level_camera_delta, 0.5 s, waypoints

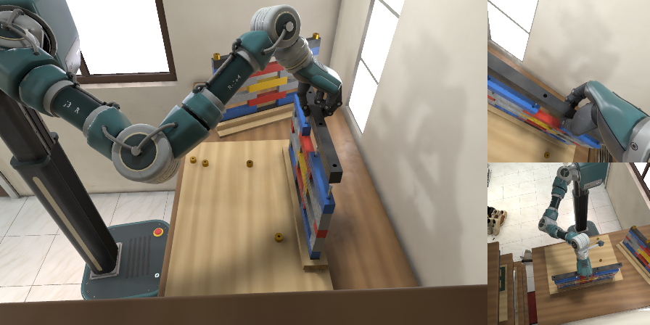R 154 411 588, -1 100 0, 100 1 3, 17, tips 15 29 124, 23 61 125, 6 61 124, -10 42 56, -22 42 51. Base. Camera 743, -1 70 72, 100 2 0

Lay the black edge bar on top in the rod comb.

R502511500500500502485t501513495i499494498m500493497r500500500l501500500 B500500500
